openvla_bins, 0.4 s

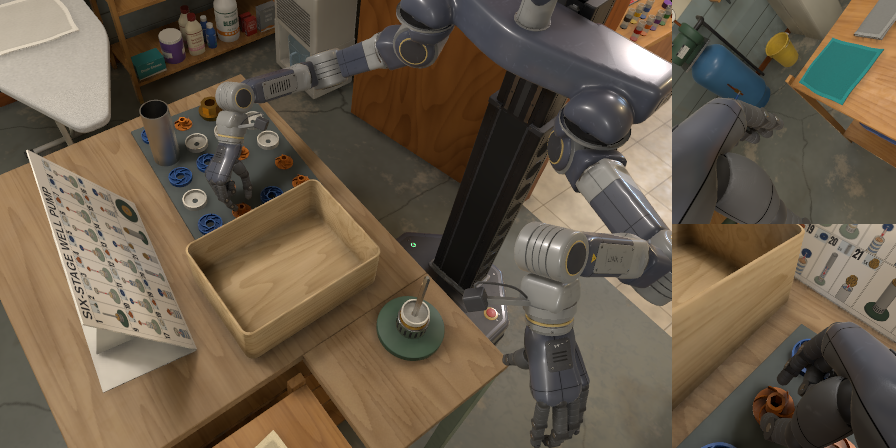R -224 -55 1351, 30 75 60, -62 62 -48, 18, tips 15 23 124, 15 68 126, 6 43 74, -10 41 66, -21 39 60. L 267 247 817, -4 58 82, -21 -80 56, 96, tips 15 12 123, 21 -106 124, 4 -106 125, -13 -107 122, -28 -104 102. Base. Camera 1126, 5 -58 -81

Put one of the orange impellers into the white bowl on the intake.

128 134 137 128 128 128 27 128 132 127 128 123 127 128 128 127 128 127 129 128 128 127 128 128 128 128 128 128 255 128 128 128 128 128 128 128 128 128 128 128 128 128 128 128 128 128 128
